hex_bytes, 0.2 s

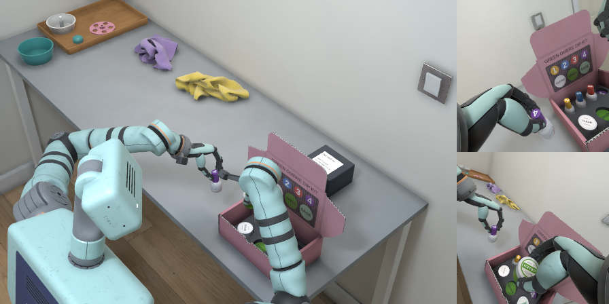R 55 1067 1043, -25 96 12, 47 1 89, 36, tips 13 13 105, 18 61 105, 3 62 105. L -39 1139 1194, 35 92 -20, -73 14 -67, 12, tips 13 -25 105, 17 -51 105, 3 -49 106. Base. Camera 2070, 0 67 75, 100 0 0

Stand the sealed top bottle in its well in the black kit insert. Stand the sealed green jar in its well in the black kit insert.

71E8FE9AC800800800BE3800800800800800800800800800800800800800800800FF8800800800800800800800800800800800800
